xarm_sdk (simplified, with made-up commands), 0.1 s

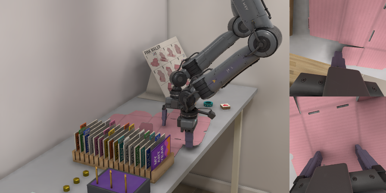R 241 14 798, 0 25 -97, 100 0 0, 94. L 134 204 805, -1 -2 -100, 1 -100 2, 0. Base. Camera -181 1647 1552, 31 -89 -34, -95 -32 -3
right.set_servo_cartesian([241.2, 14.1, 797.7, 180.0, -14.4, 89.8])
right.set_gripper_position(849)
left.set_servo_cartesian([133.7, 203.7, 804.9, 178.7, 0.4, 0.4])
left.set_gripper_position(0)
base.move(0.0, 0.0, 0.0)

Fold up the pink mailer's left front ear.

right.set_servo_cartesian([236.6, 13.9, 788.0, 179.8, -14.7, 90.0])
right.set_gripper_position(850)
left.set_servo_cartesian([133.2, 189.5, 826.8, 171.1, 0.0, -0.2])
base.move(0.0, -0.2, 0.0)
